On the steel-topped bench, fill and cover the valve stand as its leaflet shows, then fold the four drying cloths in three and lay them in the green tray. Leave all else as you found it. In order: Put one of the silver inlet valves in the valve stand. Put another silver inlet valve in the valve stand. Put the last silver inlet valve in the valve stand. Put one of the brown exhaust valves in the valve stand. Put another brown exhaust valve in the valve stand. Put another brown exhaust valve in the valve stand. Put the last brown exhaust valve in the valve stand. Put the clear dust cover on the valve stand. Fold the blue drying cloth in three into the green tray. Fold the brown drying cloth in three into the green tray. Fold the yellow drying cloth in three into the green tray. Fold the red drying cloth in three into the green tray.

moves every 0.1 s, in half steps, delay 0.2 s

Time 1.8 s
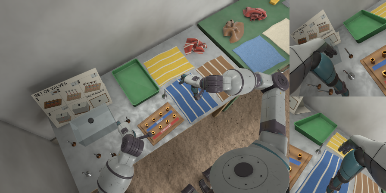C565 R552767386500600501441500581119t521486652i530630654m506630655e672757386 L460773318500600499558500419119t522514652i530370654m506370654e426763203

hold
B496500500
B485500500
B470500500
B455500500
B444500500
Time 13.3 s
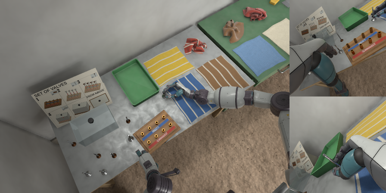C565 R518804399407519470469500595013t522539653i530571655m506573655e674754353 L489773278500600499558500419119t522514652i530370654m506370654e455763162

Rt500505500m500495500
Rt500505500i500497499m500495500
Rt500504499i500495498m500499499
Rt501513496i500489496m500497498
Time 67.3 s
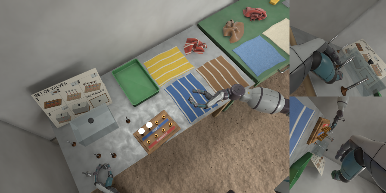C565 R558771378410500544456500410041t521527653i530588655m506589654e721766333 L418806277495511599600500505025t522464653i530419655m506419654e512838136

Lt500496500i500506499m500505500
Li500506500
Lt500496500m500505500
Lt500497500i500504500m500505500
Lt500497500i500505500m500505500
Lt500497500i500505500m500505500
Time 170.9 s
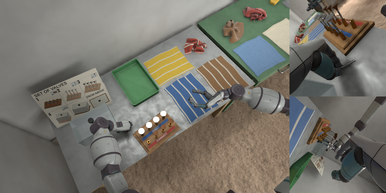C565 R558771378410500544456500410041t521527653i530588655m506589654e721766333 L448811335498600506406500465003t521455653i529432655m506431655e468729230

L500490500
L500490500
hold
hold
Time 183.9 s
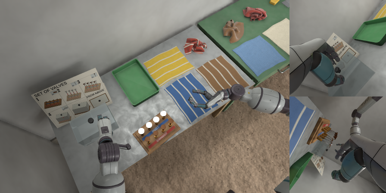C565 R558771378410500544456500410041t521527653i530588655m506589654e721766333 L424757325470594517526525407052t521478653i530406655m506406655e454754188

L435510543490472473500t500502500i500498500m500499500
L435512543489474475500t501500500i499500500
L438522540491478477500t501501500i499499500m500499500
L442528538494482483500i500499500
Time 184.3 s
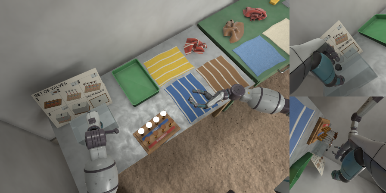C565 R558771378410500544456500410041t521527653i530588655m506589654e721766333 L413759333488599505547511412054t521479653i530405655m506405655e458748207

L452536531496486490500t500501500
L463534526497492497500
L473532518499496501500
L480526511
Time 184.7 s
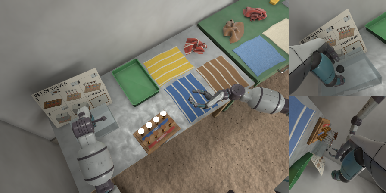C565 R558771378410500544456500410041t521527653i530588655m506589654e721766333 L403764340500600500557500418055t522480653i530404655m506404655e463745221

L489516506
hold
L499500501500500500500
L500500500
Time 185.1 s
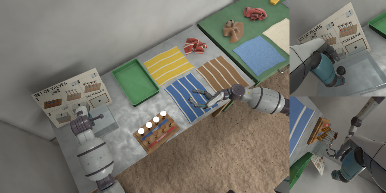C565 R558771378410500544456500410041t521527653i530588655m506589654e721766333 L399768342500600499558500418056t522480653i530404655m506404655e464745223

hold
L500504500t500499500i500501500m500501500
L499510501i500502500
L499518501t500497500i500503500m500503500
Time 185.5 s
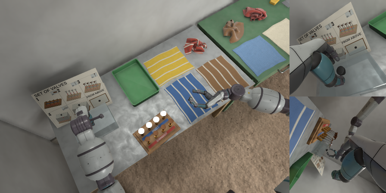C565 R558771378410500544456500410041t521527653i530588655m506589654e721766333 L400768342500600499558499418056t522480653i530404655m506404655e464745223

L499522501t500496500m500501500
L499520501t500499500m500501500
L499518501i500501500
L499516501t500497499i500504499m500502499
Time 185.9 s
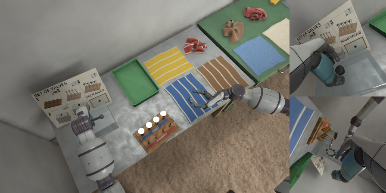C565 R558771378410500544456500410041t521527653i530588655m506589654e721766333 L399772342500600499558499418050t522477653i530406655m506406655e464747223

L499514501501500499500t500499500i500502500m500501500
L499510501
L500506500t500496500i500503500m500501500
Lt500498500i500501500m500502500
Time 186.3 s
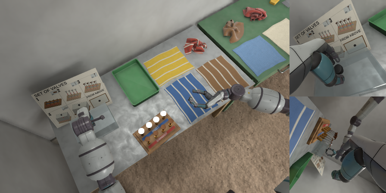C565 R558771378410500544456500410041t521527653i530588655m506589654e721766333 L399775342500600500558500418047t522476653i530409655m506407654e464749223

Lt500496500i500503500
L500500500t500501500i500499500
Lt499500500i500501500
Lt499497500i500504500m500504500
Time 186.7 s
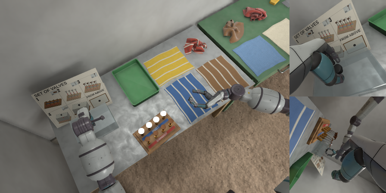C565 R558771378410500544456500410041t521527653i530588655m506589654e721766333 L399775342501600500558500418043t522473653i530411655m506409654e464749223

Lt500496500i500505500m500505500
Lt500495500i500505500m500505500
Lt500496500i500505500m500505500
Lt500496500i500505500m500505500
Lt500496500i500505500m500505500
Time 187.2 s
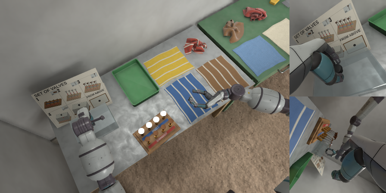C565 R558771378410500544456500410041t521527653i530588655m506589654e721766333 L399776342501600500558500418034t521470653i530416655m506414654e464749223

Lt500501500i500506500m500505500
Li500501500m500505500
Lm500505500
Lt500499500i500503499m500501500
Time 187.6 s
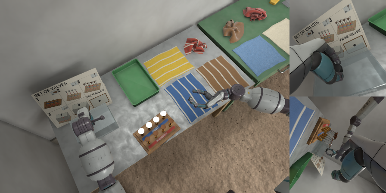C565 R558771378410500544456500410041t521527653i530588655m506589654e721766333 L399775342501600500558500418028t521469653i530420655m506420655e464749223

Lt501490498i500508498m500502499
Lt502481495i499514496m500505497
Lt502478494i499515495m500507497
Lt501482496i499513496m501506498
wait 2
L500498500
L500494500
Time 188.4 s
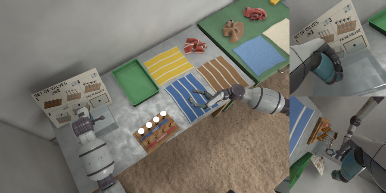C565 R558771378410500544456500410041t521527653i530588655m506589654e721766333 L399775342501600500558499418024t521467653i530422655m506422654e464749223

L501488499
L501482499t502481495i500514496e497484497
L503476497t502478494i500516495m500507497
L503472497t502476493i499517495m500508497
L504470496t503475492i499518494
L503472497
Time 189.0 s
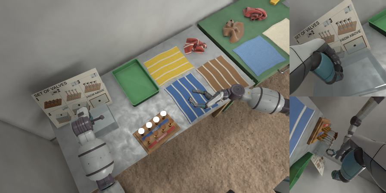C565 R558771378410500544456500410041t521527653i530588655m506589654e721766333 L399773342501600500558499418024t521467653i531423655m506422654e464747223

L501480499
hold
hold
L501496499
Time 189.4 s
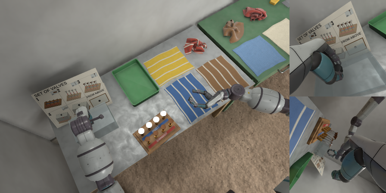C565 R558771378410500544456500410041t521527653i530588655m506589654e721766333 L399769342501600500558500418023t521466653i530423655m506422655e464745223

hold
L501492499
L503486497
L504476496
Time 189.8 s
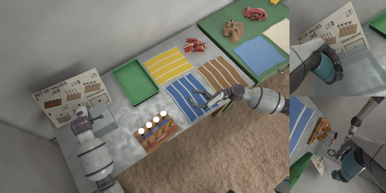C565 R558771378410500544456500410041t521527653i530588655m506589654e721766333 L399769342501600500558499418023t521466653i530423655m506422655e464745223

L506468494
L508460494500498500500
L511454491
L513444490
